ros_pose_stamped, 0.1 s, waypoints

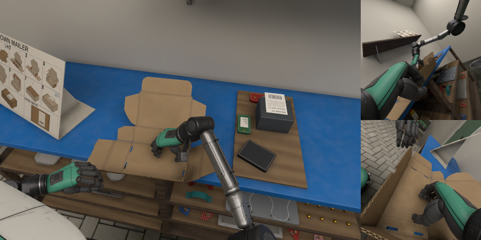R 552 -79 817, 1 0 -100, 14 99 0, 51, tips 15 13 124, 21 79 125, 4 80 125, -12 80 122, -27 82 110. L 395 106 835, 32 -62 -72, -34 63 -70, 8, tips 15 -32 124, 21 -56 126, 4 -55 126, -13 -56 122, -28 -60 109. Base. Camera 117 -210 1513, 65 13 -74, 19 -98 0
right_pose: {position: {x: 0.5522, y: -0.0788, z: 0.8171}, orientation: {x: 0.070, y: 0.998, z: 0.000, w: 0.006}}
right_gripper: {position: 0.0511}
right_thumb: {thumb_x: 0.0153, thumb_y: 0.0131, thumb_z: 0.1242}
right_index: {index_x: 0.0210, index_y: 0.0787, index_z: 0.1250}
right_middle: {middle_x: 0.0040, middle_y: 0.0796, middle_z: 0.1250}
right_ring: {ring_x: -0.0125, ring_y: 0.0800, ring_z: 0.1216}
right_little: {little_x: -0.0271, little_y: 0.0819, little_z: 0.1096}
left_pose: {position: {x: 0.3955, y: 0.1060, z: 0.8353}, orientation: {x: -0.226, y: 0.899, z: -0.366, w: 0.084}}
left_gripper: {position: 0.0084}
left_thumb: {thumb_x: 0.0153, thumb_y: -0.0319, thumb_z: 0.1244}
left_index: {index_x: 0.0211, index_y: -0.0560, index_z: 0.1255}
left_middle: {middle_x: 0.0039, middle_y: -0.0547, middle_z: 0.1255}
left_ring: {ring_x: -0.0125, ring_y: -0.0560, ring_z: 0.1216}
left_little: {little_x: -0.0280, little_y: -0.0603, little_z: 0.1093}
base: {forward: 0.0000, left: 0.0000, turn_left: 0.000}

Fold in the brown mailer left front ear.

right_pose: {position: {x: 0.5523, y: -0.0801, z: 0.8006}, orientation: {x: 0.072, y: 0.997, z: 0.005, w: 0.003}}
right_gripper: {position: 0.0477}
right_thumb: {thumb_x: 0.0139, thumb_y: 0.0186, thumb_z: 0.1243}
right_index: {index_x: 0.0202, index_y: 0.0818, index_z: 0.1258}
right_middle: {middle_x: 0.0041, middle_y: 0.0798, middle_z: 0.1254}
right_ring: {ring_x: -0.0124, ring_y: 0.0801, ring_z: 0.1217}
right_little: {little_x: -0.0271, little_y: 0.0820, little_z: 0.1095}
left_pose: {position: {x: 0.4239, y: 0.0981, z: 0.8226}, orientation: {x: -0.175, y: 0.906, z: -0.380, w: 0.065}}
left_gripper: {position: 0.0000}
left_thumb: {thumb_x: 0.0153, thumb_y: -0.0369, thumb_z: 0.1244}
left_index: {index_x: 0.0211, index_y: -0.0510, index_z: 0.1255}
left_middle: {middle_x: 0.0039, middle_y: -0.0513, middle_z: 0.1255}
left_ring: {ring_x: -0.0125, ring_y: -0.0509, ring_z: 0.1219}
left_little: {little_x: -0.0280, little_y: -0.0553, little_z: 0.1093}
base: {forward: -0.0002, left: -0.0001, turn_left: 0.000}
